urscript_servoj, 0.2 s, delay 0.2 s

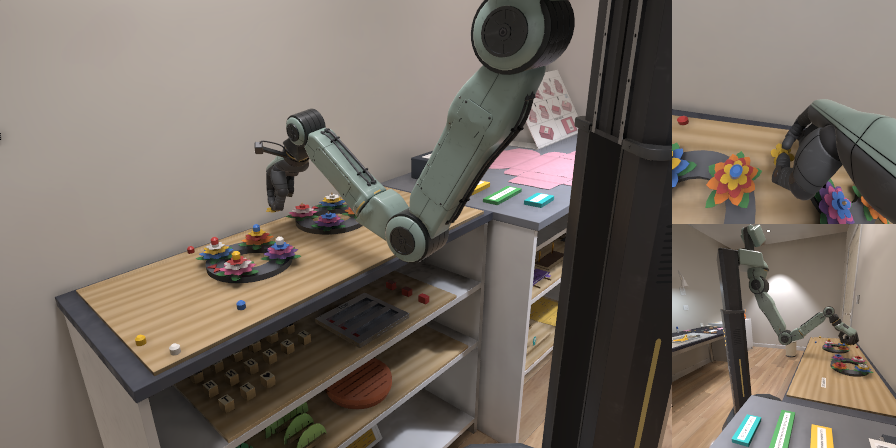R joints 40 21 107 -8 -91 31, 550 -397 90, 21 8 -97, 34 -94 0, 2, tips 23 41 129, 24 69 130, 8 54 76, -14 51 67. Torso joints 575. Base. Camera 324 800 514, 6 -93 -37, -100 -4 -6
servoj([0.7008, 0.3731, 1.8762, -0.1476, -1.5831, 0.5489])
rq_move(251)
set_thumb([0.023, 0.041, 0.129])
set_index([0.024, 0.069, 0.130])
set_middle([0.008, 0.054, 0.076])
set_ring([-0.014, 0.051, 0.067])
set_torso([0.575])
set_base([0.000, 0.000, 0.0000])

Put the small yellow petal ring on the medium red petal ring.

servoj([0.9492, 0.3230, 1.9555, 0.0705, -1.6063, 0.2786])
rq_move(255)
set_thumb([0.023, 0.046, 0.126])
set_index([0.025, 0.064, 0.128])
set_base([0.000, 0.000, 0.0003])
